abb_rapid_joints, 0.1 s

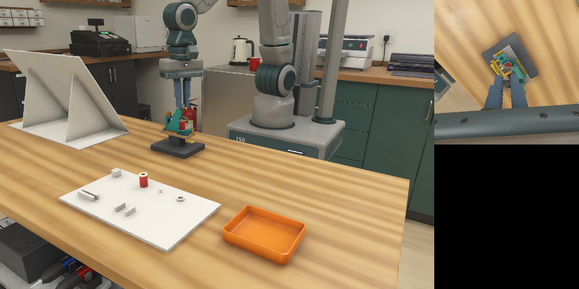R joints 14 6 -7 122 1 52 97, 413 -128 147, 0 0 -100, 89 -47 0, 11. Torso joints 453. Base. Camera 1090 413 353, -79 -50 -36, -54 84 1
MoveAbsJ [13.7,6.1,-6.7,122.2,0.8,52.0,96.9], vmax, fine, tool0;
g_MoveTo 10.9;
Set_torso [452.8];
Set_base [0.0,0.0,0.0];

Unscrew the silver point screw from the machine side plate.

MoveAbsJ [15.5,6.0,-4.6,122.2,0.4,51.9,67.2], vmax, fine, tool0;
g_MoveTo 0.1;
